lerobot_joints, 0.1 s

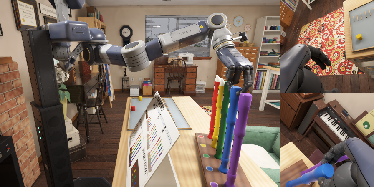R joints 90 92 -65 43 38 -93 64, 222 -822 344, 1 -1 -100, -50 -87 1, 22, tips 14 26 124, 24 63 126, 7 64 125, -10 43 56, -22 42 51. L joints 61 68 -49 114 69 -101 16, 444 246 329, -1 0 -100, -94 34 1, 50, tips 15 -15 124, 23 -79 126, 7 -79 125, -10 -41 66, -21 -39 59. Torso joints 675. Base. Camera -385 -968 496, 69 67 -29, 69 -72 -1
{"right_j1.pos": 89.7, "right_j2.pos": 92.5, "right_j3.pos": -64.8, "right_j4.pos": 42.6, "right_j5.pos": 37.9, "right_j6.pos": -93.1, "right_j7.pos": 64.2, "right_grip.pos": 23, "right_thumb_x.pos": 13.9, "right_thumb_y.pos": 26.0, "right_thumb_z.pos": 123.9, "right_index_x.pos": 23.6, "right_index_y.pos": 62.6, "right_index_z.pos": 125.6, "right_middle_x.pos": 6.6, "right_middle_y.pos": 64.2, "right_middle_z.pos": 124.9, "right_ring_x.pos": -10.4, "right_ring_y.pos": 43.3, "right_ring_z.pos": 56.1, "right_little_x.pos": -21.7, "right_little_y.pos": 41.6, "right_little_z.pos": 51.0, "left_j1.pos": 60.5, "left_j2.pos": 68.1, "left_j3.pos": -48.5, "left_j4.pos": 114.4, "left_j5.pos": 69.4, "left_j6.pos": -100.7, "left_j7.pos": 16.1, "left_grip.pos": 52, "left_thumb_x.pos": 15.4, "left_thumb_y.pos": -14.7, "left_thumb_z.pos": 123.8, "left_index_x.pos": 23.4, "left_index_y.pos": -79.4, "left_index_z.pos": 125.5, "left_middle_x.pos": 6.8, "left_middle_y.pos": -79.3, "left_middle_z.pos": 125.0, "left_ring_x.pos": -10.0, "left_ring_y.pos": -40.6, "left_ring_z.pos": 65.6, "left_little_x.pos": -21.1, "left_little_y.pos": -39.0, "left_little_z.pos": 59.2, "t1.pos": 674.6, "forward.pos": 0.0, "left.pos": 0.0, "turn_left.pos": 0.0}

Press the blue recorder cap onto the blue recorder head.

{"right_j1.pos": 89.7, "right_j2.pos": 92.9, "right_j3.pos": -64.5, "right_j4.pos": 42.4, "right_j5.pos": 38.0, "right_j6.pos": -93.3, "right_j7.pos": 63.9, "right_grip.pos": 8, "right_thumb_x.pos": 18.3, "right_thumb_y.pos": 57.0, "right_thumb_z.pos": 112.2, "right_index_x.pos": 20.9, "right_index_y.pos": 45.8, "right_index_z.pos": 119.6, "right_middle_x.pos": 5.8, "right_middle_y.pos": 50.8, "right_middle_z.pos": 119.6, "right_ring_x.pos": -9.7, "right_ring_y.pos": 42.8, "right_ring_z.pos": 55.9, "right_little_x.pos": -21.3, "right_little_y.pos": 41.6, "right_little_z.pos": 51.0, "left_j1.pos": 60.6, "left_j2.pos": 68.1, "left_j3.pos": -48.5, "left_j4.pos": 114.5, "left_j5.pos": 69.4, "left_j6.pos": -100.7, "left_j7.pos": 16.1, "left_grip.pos": 51, "left_thumb_x.pos": 15.4, "left_thumb_y.pos": -14.8, "left_thumb_z.pos": 123.9, "left_index_x.pos": 23.4, "left_index_y.pos": -79.6, "left_index_z.pos": 125.5, "left_middle_x.pos": 6.8, "left_middle_y.pos": -79.3, "left_middle_z.pos": 125.0, "left_ring_x.pos": -10.1, "left_ring_y.pos": -40.3, "left_ring_z.pos": 65.0, "left_little_x.pos": -20.8, "left_little_y.pos": -38.9, "left_little_z.pos": 59.2, "t1.pos": 674.7, "forward.pos": 0.0, "left.pos": 0.0, "turn_left.pos": 0.0}
